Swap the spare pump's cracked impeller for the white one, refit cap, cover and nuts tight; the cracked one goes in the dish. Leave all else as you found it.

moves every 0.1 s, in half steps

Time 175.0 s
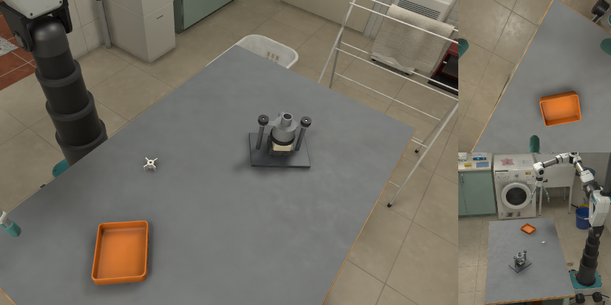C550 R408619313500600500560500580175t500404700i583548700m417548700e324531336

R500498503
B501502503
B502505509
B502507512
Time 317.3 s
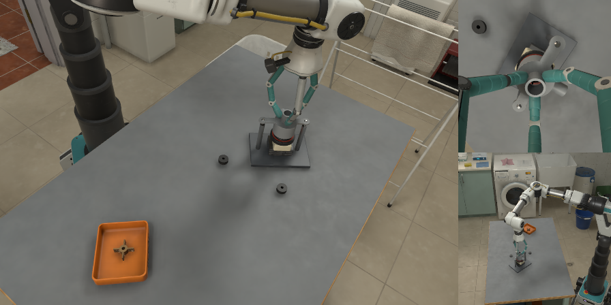C550 R543646401500600500499500600020t500485699i515509699m486508699e465549366

R499512501
R497510503e503510500
R496508501e503510500
R496504501
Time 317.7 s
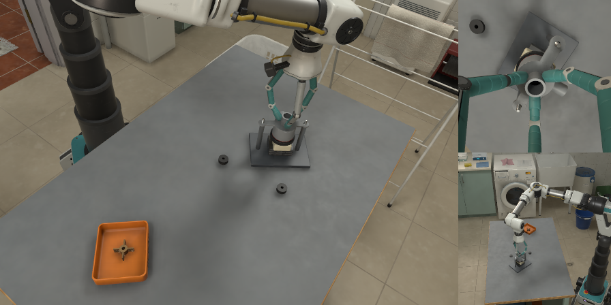C550 R544648401500600500499500600020t500485699i515509699m486508699e465550366

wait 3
Rt500503500i495498499m504498499
Rt500499500i500500501m500500501
Ri501500500m499501500
Rt500498500i501501500m499501500
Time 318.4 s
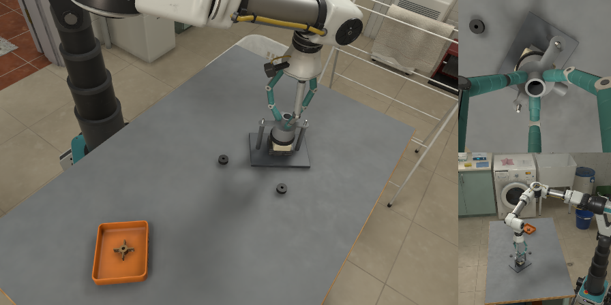C550 R544648401500600500499500600023t500483699i516509700m485509700e465550366

Rt500498500i502501499m498501499
Rt500497500i502501500m498501500
Rt500494500i505502500m495503500
Ri504502500m496502500
Rt500496500
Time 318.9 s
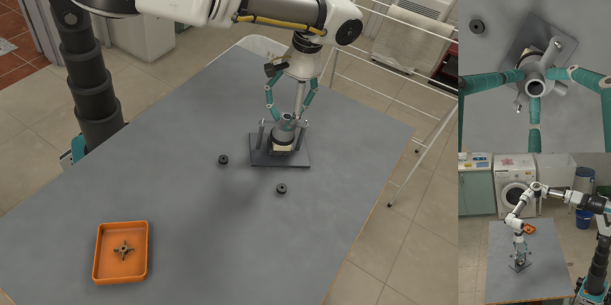C550 R544648401500600500499500600034t500477700i520512700m480512699e465550366

hold
R496484501
R496462501
R483446496500490500500
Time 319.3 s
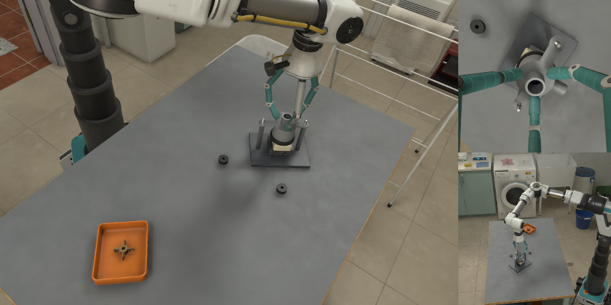C550 R544646401500600500499500600036t500476700i521512699m479512699e465550365

R461444490500474500500
R433460483500444500500
R412482478500408500500e414680468
R401506474500382500500e407686482
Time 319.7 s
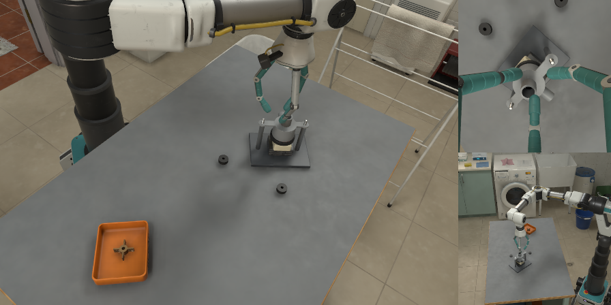C550 R536639399500600501474499597036t500476700i521512699m479512699e455567360

R397524470497366500500e404654493
R398536468497360500500e402614497
R402548470497358500500
R411560473499358501500
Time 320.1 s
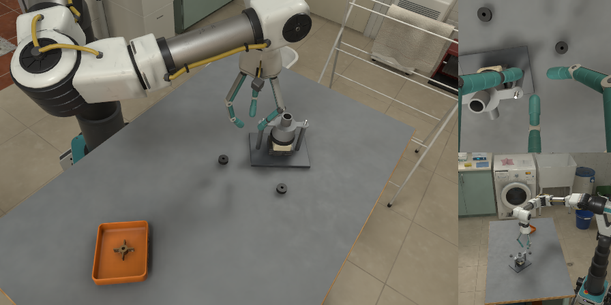C550 R520645394501600501415500553036t500476700i521512699m479512699e439589359

R423572478499358501500
R440576482499358501500
R455576487500358500500
R471568492499370499500
